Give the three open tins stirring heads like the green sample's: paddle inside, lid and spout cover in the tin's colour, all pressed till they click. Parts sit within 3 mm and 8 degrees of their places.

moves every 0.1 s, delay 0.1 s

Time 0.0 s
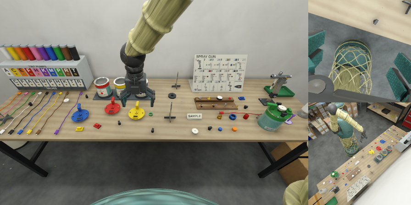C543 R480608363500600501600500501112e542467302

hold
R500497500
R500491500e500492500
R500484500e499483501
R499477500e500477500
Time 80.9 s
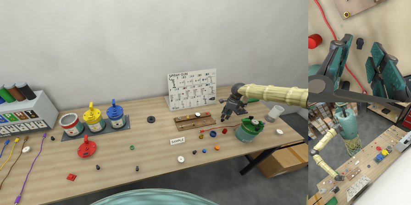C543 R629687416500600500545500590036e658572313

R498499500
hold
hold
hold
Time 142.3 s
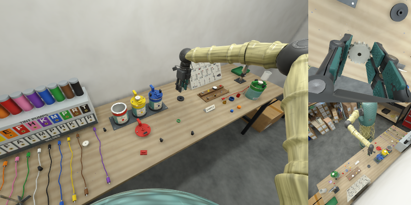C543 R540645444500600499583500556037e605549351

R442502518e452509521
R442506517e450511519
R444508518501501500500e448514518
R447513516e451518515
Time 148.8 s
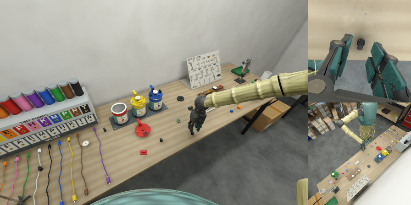C543 R565687387500600500598500522036e639552331

hold
hold
R500509500500501500492
R501518500
R501522500500501500500e497513506
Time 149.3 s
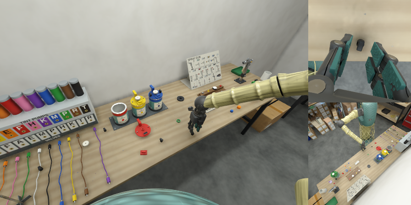C543 R566690387500600500598500521032e638553331

R501520501500501500500e498513505
R501516500
R500511500
R499506499
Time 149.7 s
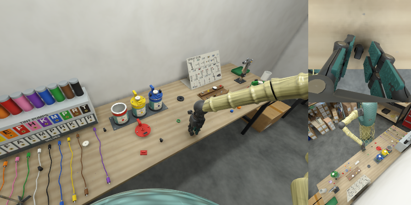C543 R566698387500600500598500520028e636558334

hold
hold
R500499500500500500472
hold
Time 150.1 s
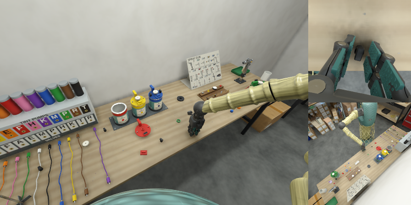C543 R566699387500600500598500520028e636559334

hold
hold
hold
hold
R499487500
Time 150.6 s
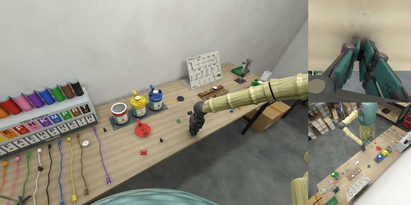C543 R566699387500600500598500520011e636559334

R499473500e505484492
R496458501500499499500e508479488
R493449502500497499500e507475487
R486445505500497500500e500472491
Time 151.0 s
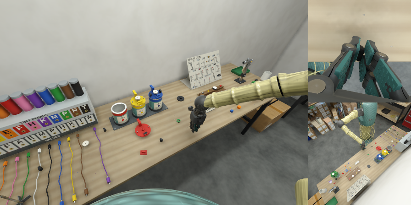C543 R565685387500600500598500521011e638553331

R479445509499497500500e496474495
R472449512499497500500
R465454515500496500500
R458462517500496500500e471481516
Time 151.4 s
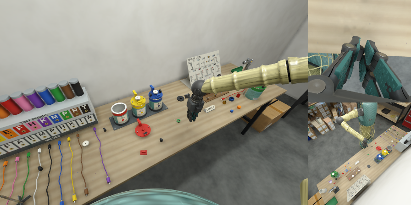C543 R555662391500600500597500526011e637541328

R452469519500496500500e467486520
R449477521500496500500e462492524
R447482523500496500500e458496526
R445488523500496500500e456500527
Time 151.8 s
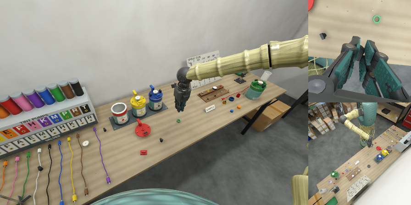C543 R535650400500600500595500532011e622534337

R444491524500496500500e454502526
R444496523501496501500e453505525
R444499523501496501500e453508523
R444500524501496500500e450510522
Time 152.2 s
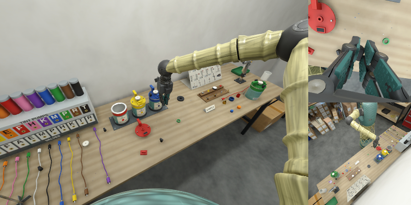C543 R511647410500600500593500537011e602535348

R444501524501496500500e450513520
R445502524501497500500e450515518
R445503523501497501500e449516516
R444506523501497501500e446518514
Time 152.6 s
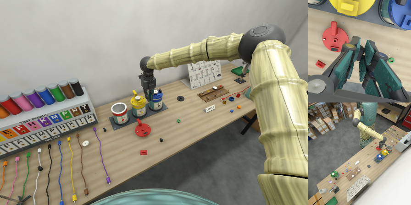C543 R487647420501600499591500542011e580541357

R446509524501497500500e448522511
R451514522501497500500e449526510
R457518519501497500500e454527507
R472520512e468522504
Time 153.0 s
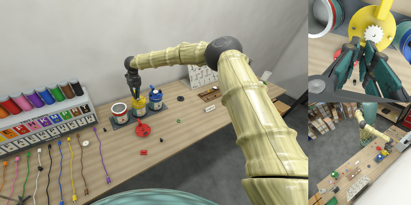C543 R464652430500600499588500547011e557551362

R486519507501499501500
R496512503
hold
hold
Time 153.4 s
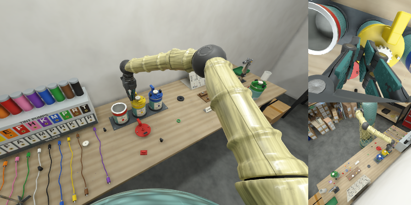C543 R458658432500600500588500548011e547558363

hold
hold
R501502500
R501504500500499500500
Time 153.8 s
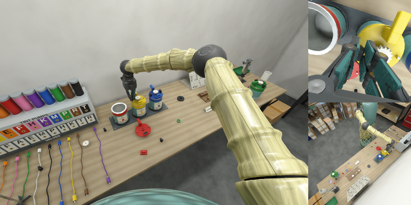C543 R458658432500600500588500548011e547558364

R500505500
R500505500
R500506500
R500506500
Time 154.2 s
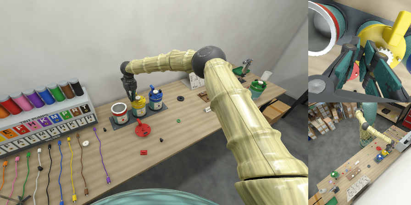C543 R458660432500600500587500549011e547559364

R500505499
R500505499
R500505500
R500505500
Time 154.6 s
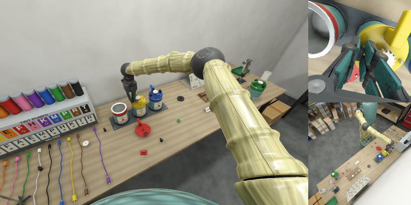C543 R458663432500600500587500549011e547560364

R500507500
R500509500
R500511500
R500513500
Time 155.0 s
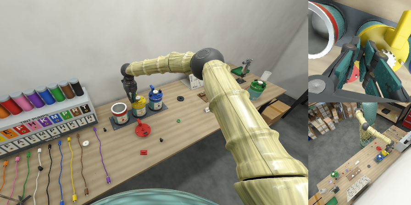C543 R458663433500600500587500549011e546561365

R500515500
R500518500
R500520500
R500523500e499514502
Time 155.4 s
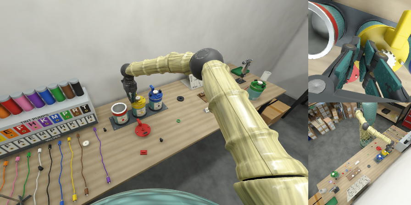C543 R458663433500600500587500549011e546561365

R500524500e499514502
R500502501
hold
hold
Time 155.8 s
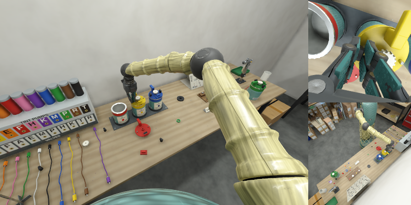C543 R458663433500600500587500549011e546560364

R500503500
hold
hold
R500501501
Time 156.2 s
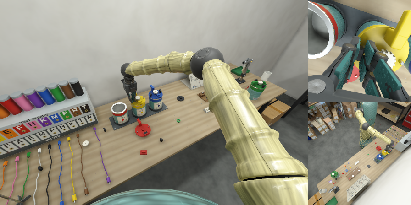C543 R458663433500600500587500549011e546560364

hold
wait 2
R500501500500500500510
R500501500500500500505
hold
